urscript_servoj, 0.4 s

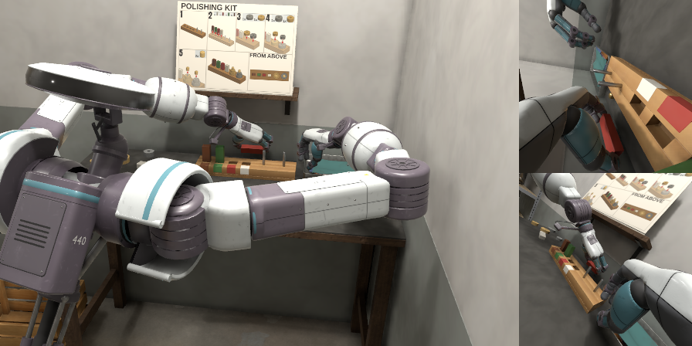R joints -46 122 78 89 128 -31 -40, 882 -249 909, 24 29 -93, 59 71 38, 25, tips 21 35 153, 30 80 155, 5 81 154. L joints 141 25 -117 80 69 -23 -12, 1000 4 874, 66 18 -73, -26 96 0, 82, tips 22 -7 153, 31 -113 155, 5 -106 154. Torso joints 275. Base. Camera -619 -655 1582, 84 33 -43, 37 -93 3
servoj([-0.8069, 2.1218, 1.3633, 1.5599, 2.2379, -0.5476, -0.7040]) # right
rq_move(202) # right
set_thumb([0.021, 0.035, 0.153]) # right
set_index([0.030, 0.080, 0.155]) # right
set_middle([0.005, 0.081, 0.154]) # right
servoj([2.4556, 0.4286, -2.0448, 1.4008, 1.2094, -0.4097, -0.2034]) # left
rq_move(80) # left
set_thumb([0.022, -0.007, 0.153]) # left
set_index([0.031, -0.113, 0.155]) # left
set_middle([0.005, -0.106, 0.154]) # left
set_torso([0.275])
set_base([0.000, 0.000, 0.0000])

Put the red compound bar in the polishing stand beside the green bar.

set_thumb([0.021, 0.036, 0.153]) # right
set_middle([0.006, 0.082, 0.154]) # right
servoj([2.4594, 0.4311, -2.0421, 1.4092, 1.1809, -0.4159, -0.1847]) # left
rq_move(111) # left
set_thumb([0.023, -0.020, 0.153]) # left
set_index([0.030, -0.103, 0.155]) # left
set_middle([0.006, -0.105, 0.154]) # left
set_base([0.000, 0.000, -0.0003])
